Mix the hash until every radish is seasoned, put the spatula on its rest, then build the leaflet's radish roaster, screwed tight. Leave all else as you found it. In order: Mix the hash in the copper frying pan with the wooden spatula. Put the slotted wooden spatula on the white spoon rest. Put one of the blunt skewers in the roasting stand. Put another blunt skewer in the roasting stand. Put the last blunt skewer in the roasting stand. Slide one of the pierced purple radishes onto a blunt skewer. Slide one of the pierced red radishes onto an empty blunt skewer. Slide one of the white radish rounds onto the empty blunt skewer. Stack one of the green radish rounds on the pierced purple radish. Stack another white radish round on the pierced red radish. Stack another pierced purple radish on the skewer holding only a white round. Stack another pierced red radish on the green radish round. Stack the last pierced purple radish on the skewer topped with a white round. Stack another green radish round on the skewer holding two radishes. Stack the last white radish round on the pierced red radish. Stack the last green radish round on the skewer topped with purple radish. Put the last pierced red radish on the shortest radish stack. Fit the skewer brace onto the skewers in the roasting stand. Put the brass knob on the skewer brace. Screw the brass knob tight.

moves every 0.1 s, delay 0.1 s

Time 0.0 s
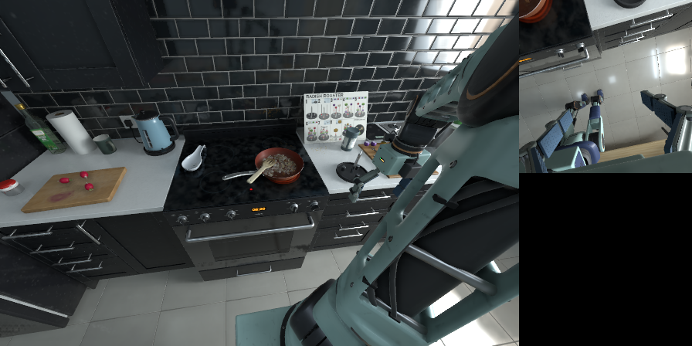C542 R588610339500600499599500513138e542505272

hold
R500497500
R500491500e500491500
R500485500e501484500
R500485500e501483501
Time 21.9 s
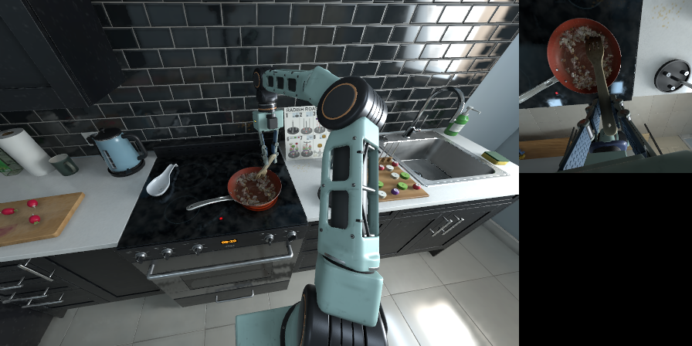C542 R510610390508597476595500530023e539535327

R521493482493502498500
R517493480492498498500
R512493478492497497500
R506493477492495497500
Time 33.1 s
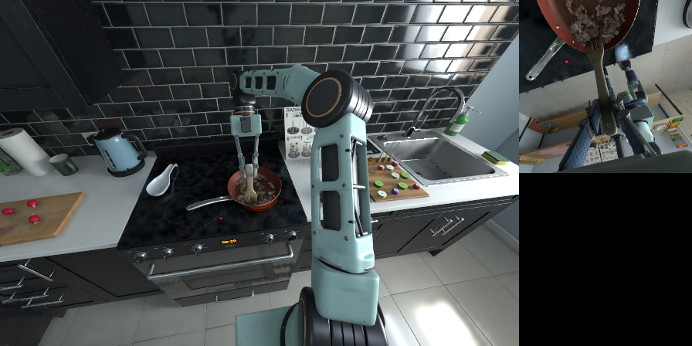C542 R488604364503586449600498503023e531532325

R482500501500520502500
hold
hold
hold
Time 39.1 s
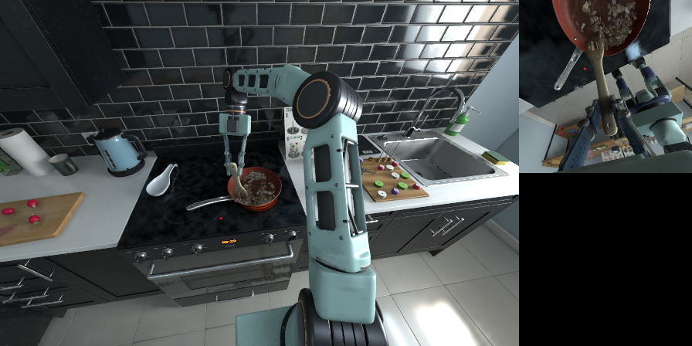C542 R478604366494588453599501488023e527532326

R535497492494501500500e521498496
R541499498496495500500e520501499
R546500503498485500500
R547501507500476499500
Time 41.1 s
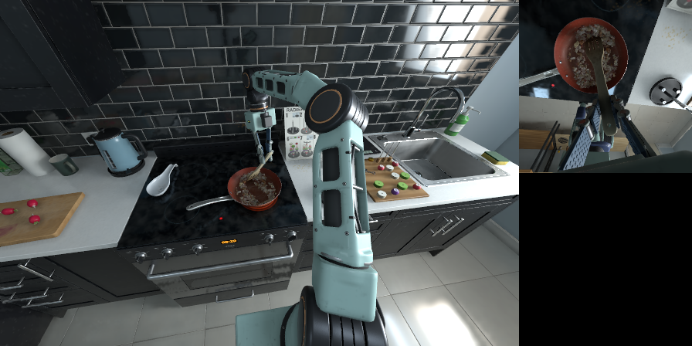C542 R505611393513597477586500550023e535538330

R514497488498519499500
R515495487496515499500
R518494485494509499500
R521493482493502498500
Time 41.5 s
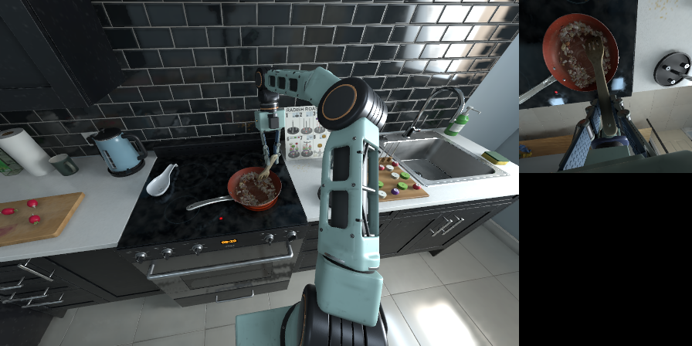C542 R512610388508596472596500526023e540535327

R518492479492498498500e509498496
R512493478492497497500
R506493477492495497500
R499494476492494497500
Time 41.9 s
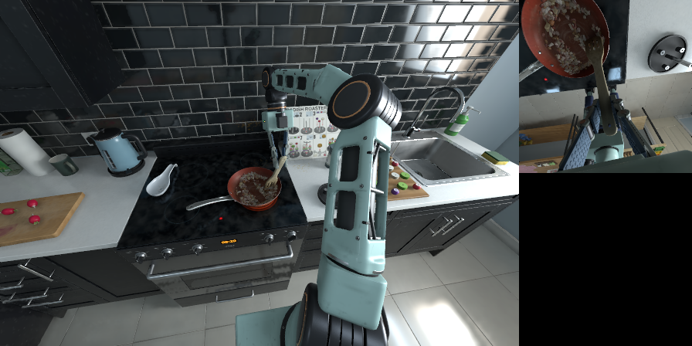C542 R518606379511592462596500529023e543533324

R492494476492492497500
R486495478492492497500
R477496479493495497500
R469497481495499498500
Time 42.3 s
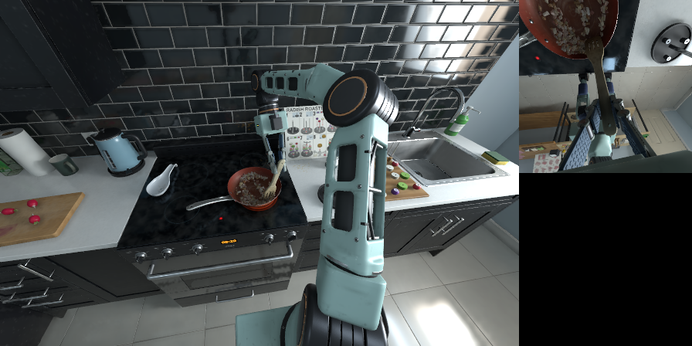C542 R514604369520587454592500539023e540531323

R461498486497506499500
R456500491498514500500e487507508
R455501495499523501500e492507507
R457501498501529502500e497502502
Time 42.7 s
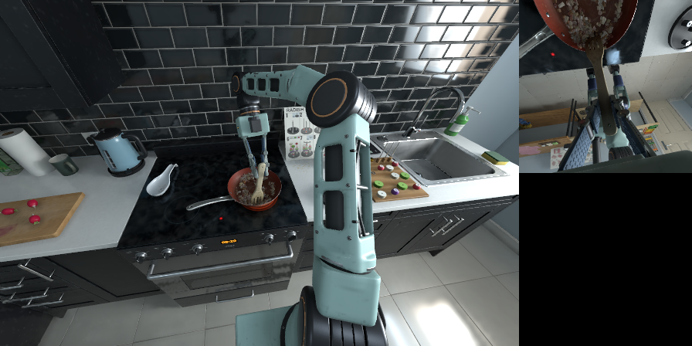C542 R497604364515585449596499526023e533532325

R462500500501532502500
R470499501501531501500
R483500501500520501500
R494500501500508501500
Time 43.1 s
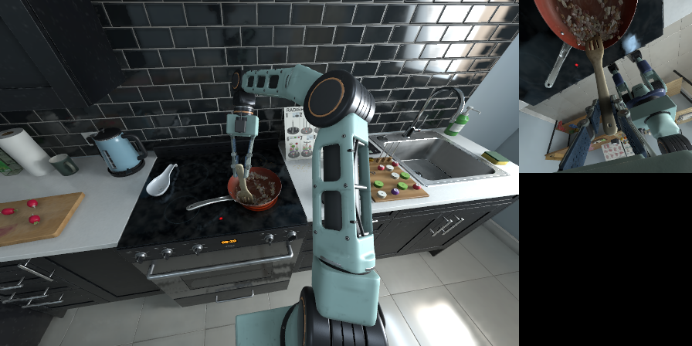C542 R482604364492585449598499483023e532532325

hold
hold
hold
hold
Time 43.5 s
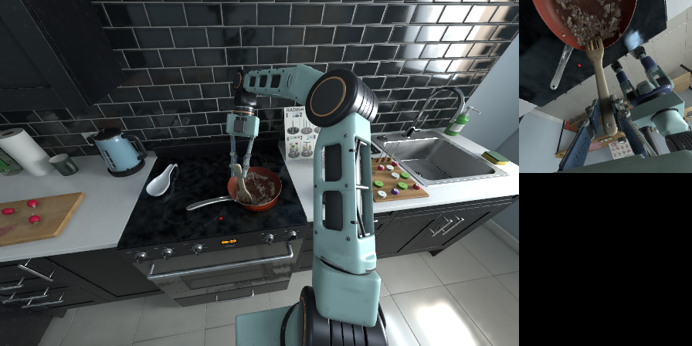C542 R481604364490585449598500480023e533531324

hold
hold
hold
hold
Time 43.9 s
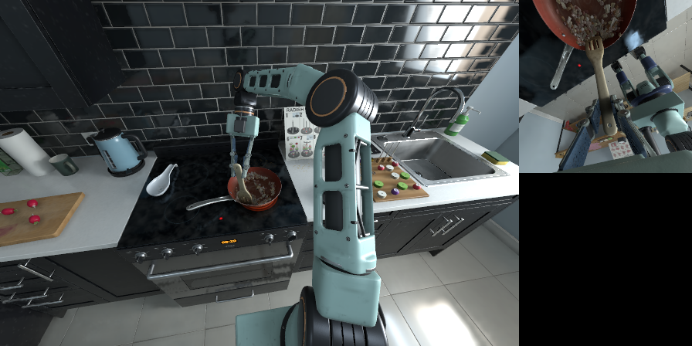C542 R481604364490585449598500480023e533531324

hold
hold
hold
hold
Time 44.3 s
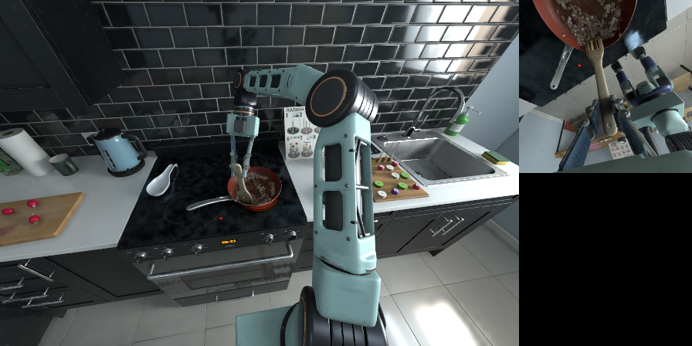C542 R481604364490585449598500480023e533531324

hold
hold
hold
hold
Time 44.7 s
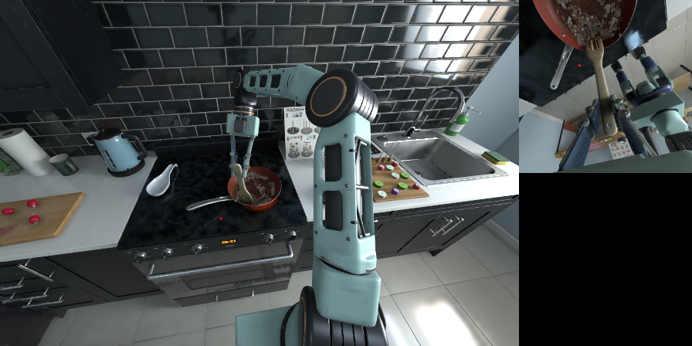C542 R481604364490585449598500480023e533531324

hold
hold
hold
hold
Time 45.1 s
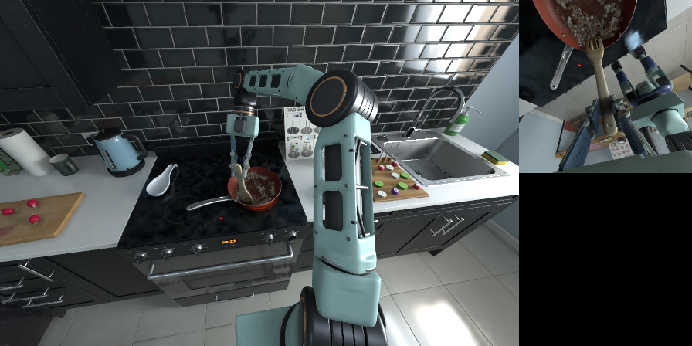C542 R481604364490585449598500480023e533531324

hold
hold
hold
hold
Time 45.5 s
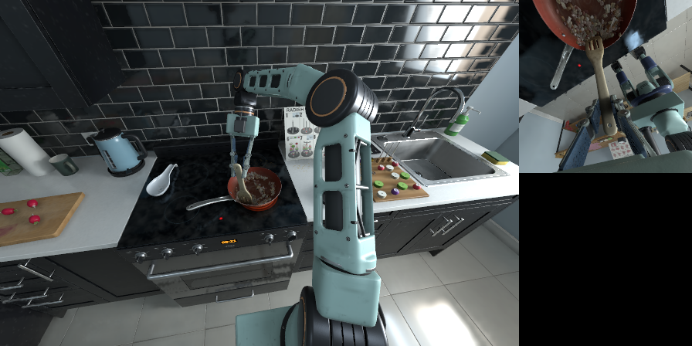C542 R481604364490585449598500480023e533531324

hold
hold
hold
hold
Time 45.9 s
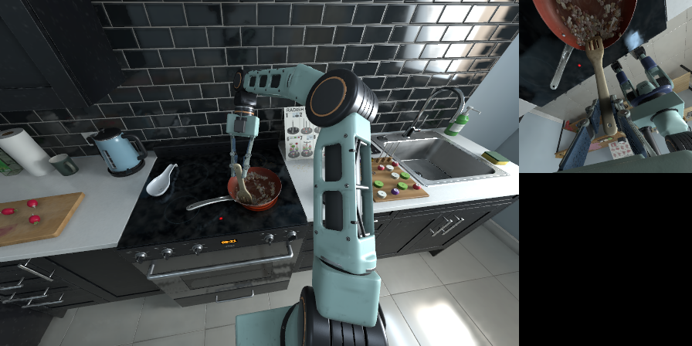C542 R481604364490585449598500480023e533531324

hold
hold
hold
hold
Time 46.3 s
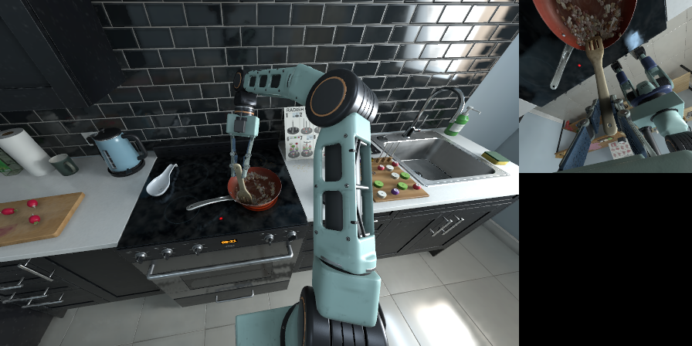C542 R481604364490585449598500480023e533531324

hold
R499502510503506500500
R499503520506512499500
R502504525507512498500
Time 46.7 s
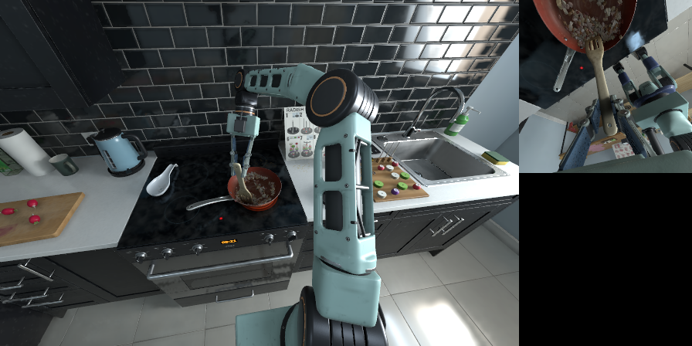C542 R481604367487587452597500474023e533531324

R504505526507509498500
R505506526507506498500
R507506525507504497500
R507506526508502497500
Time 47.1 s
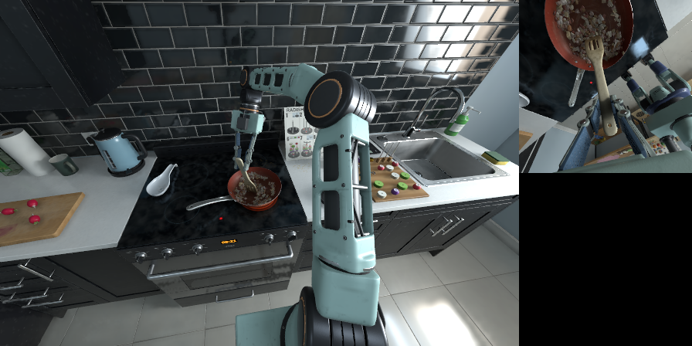C542 R483607378485591462593500462023e532532325

R506507526508501497500
R503508525508498497500
R499508521507494497500
R491506510505489498500
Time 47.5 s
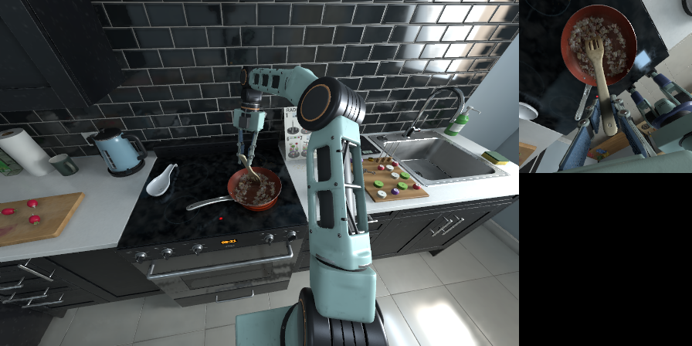C542 R485610389489596472593500464023e530535328

R485503498503484499500e491504503
R488499490501478500500
R495498486499476501500
R492496482496484501500
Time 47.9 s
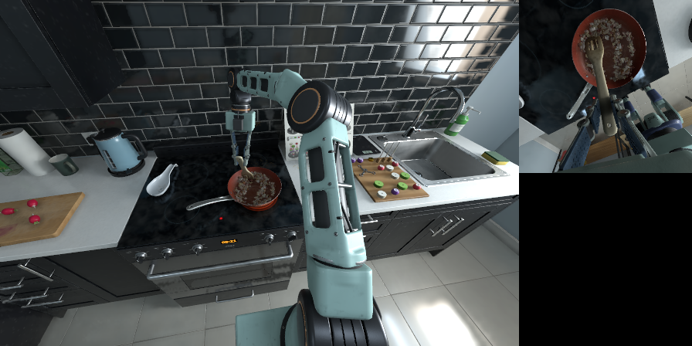C542 R481610388497596474599500490023e526537330

R484494479494494500500
R483493477492499500500
R487492475492502500500
R495492475491503500500
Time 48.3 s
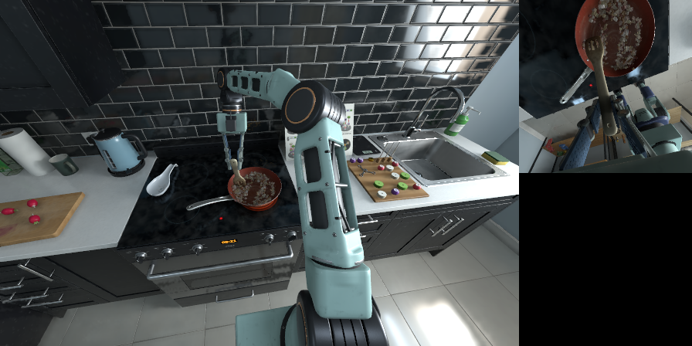C542 R475608379500594465600500499023e523536329

R501493476491504501500
R507494478491507501500
R513494479491508501500
R521495482492507501500
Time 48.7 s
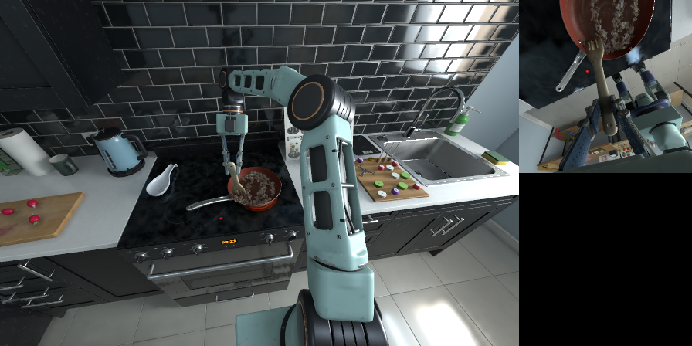C542 R476605369496589455600500491023e525534327

R528496486493505501500e522494494
R535497492494501500500e521498497
R541498498496495500500e517500498
R545500503499485499500e512503501
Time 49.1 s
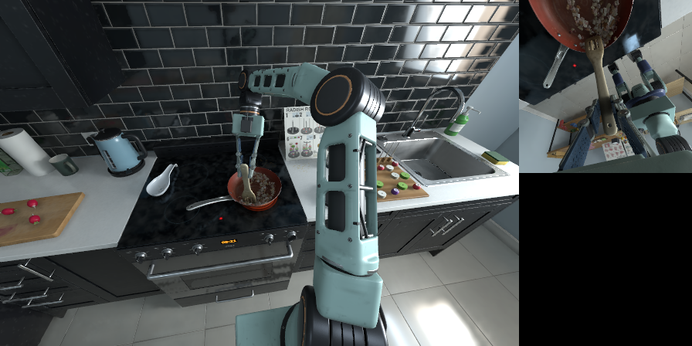C542 R489603364492585448599501486023e534530323

R546501507500476499500
R541501509501471499500
R535502510502469499500
R525502512503469499500
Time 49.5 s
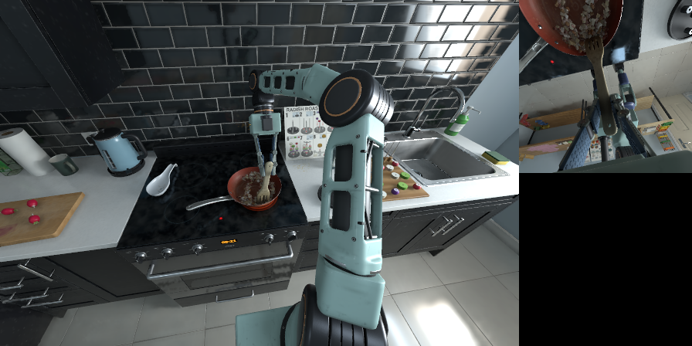C542 R507603366510585449598501522023e539532324

R516502516503473500500
R503503520505480501500
R493504523506487503500
R488505523507492504500
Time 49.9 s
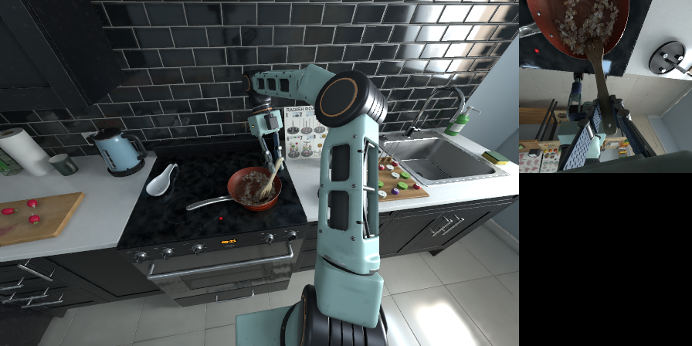C542 R512604373526588460584500554023e537532324

R487506524507495504500
R487506523507497504500e497508508
R486507523506498505500
R487507523506499505500
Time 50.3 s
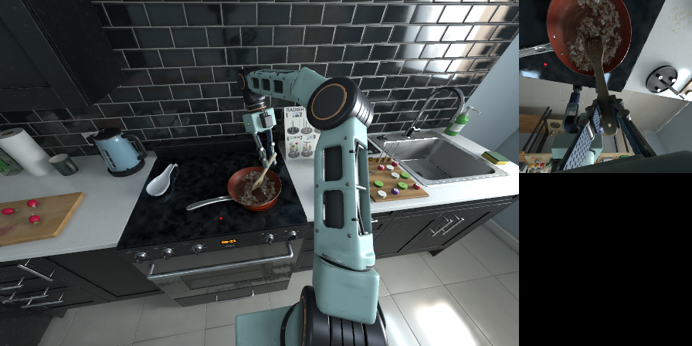C542 R507607384523593470580500560023e534535328

R489507523507501505500
R497507519506506504500
R506506513505512504500
R512503503503518502500
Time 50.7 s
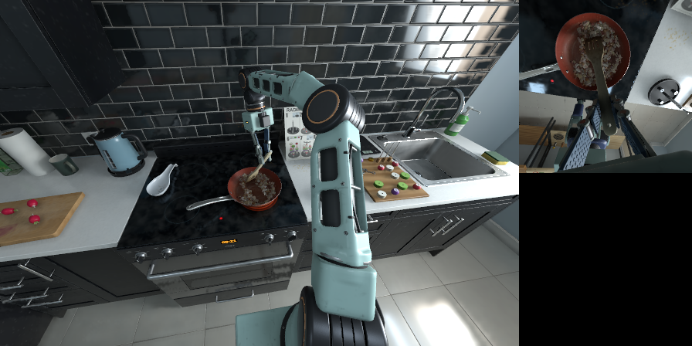C542 R504610392516596477583500556023e534539331

R514499493500522500500
R514497488498520499500
R515495487496515499500
R518494484495507498500
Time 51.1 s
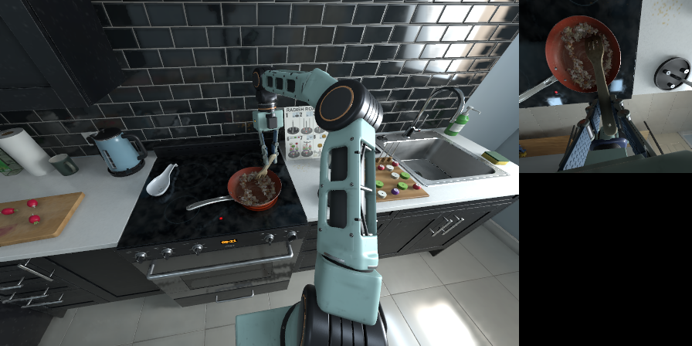C542 R510610390508596473595500530023e539536328

R521493482493502498500
R518492480492499498500e509498496
R513493478492497498500e506498498
R506493477492495497500e501497497
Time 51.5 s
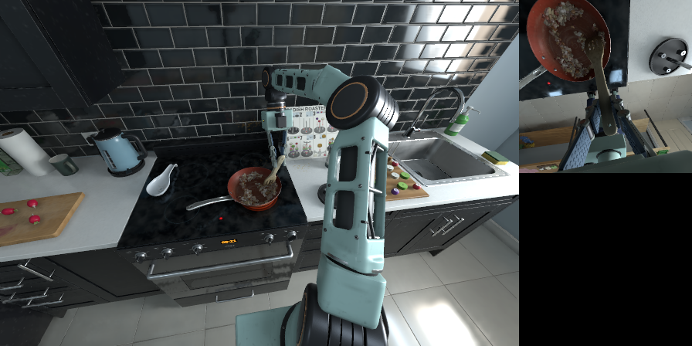C542 R518607382510593464596500527023e543534325

R499493476491493497500
R492494477492492497500
R485496478493492497500
R477496479494495497500
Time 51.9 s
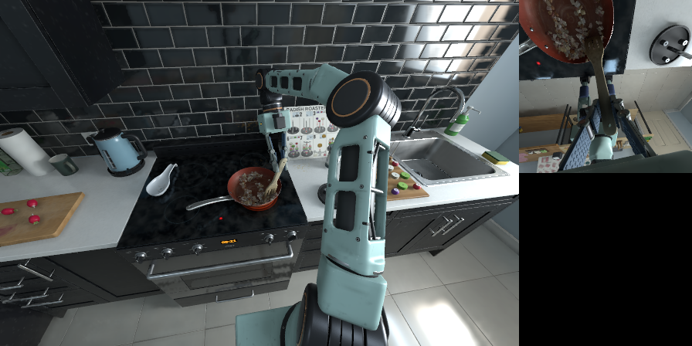C542 R516604371518588455593500537023e542532324

R469497481494499498500
R461499486496506499500
R455500491498514500500
R454501495499523501500e491506506
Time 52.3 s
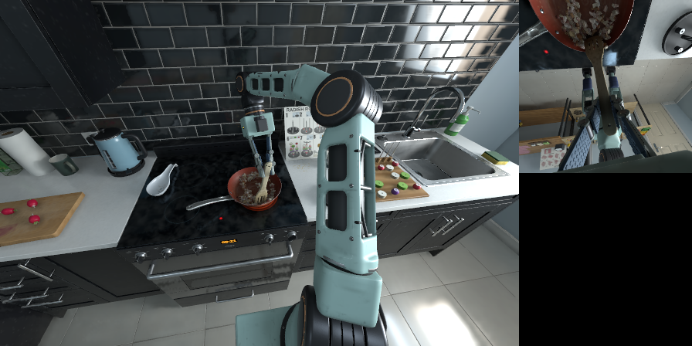C542 R502603365519584450594499534023e535532325

R457501497500529502500e498503503
R464500499501532502500e503498498
R469500501500531502500
R482500501500520501500
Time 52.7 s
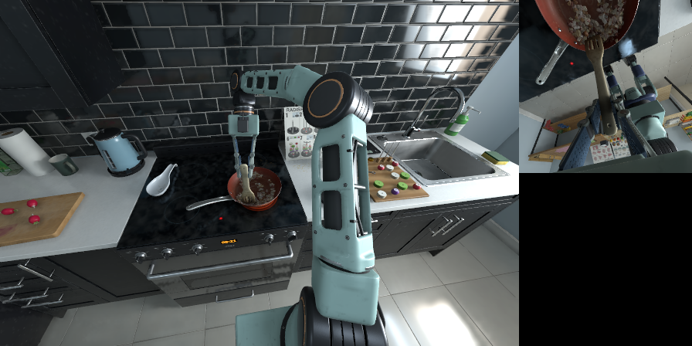C542 R484603364496585448600499492023e532533326

R494500501
R499500500500501501500
hold
hold
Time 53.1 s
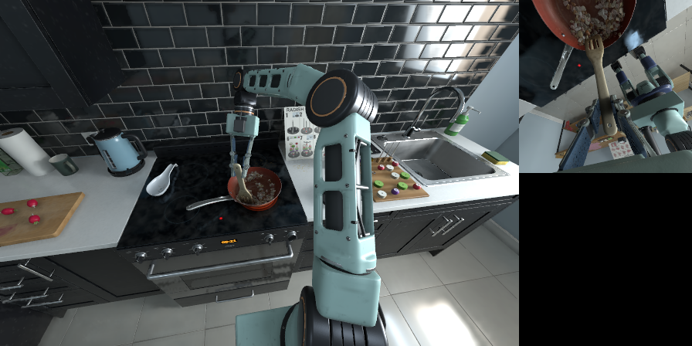C542 R481603364490585449598500479023e533531325

hold
hold
hold
hold
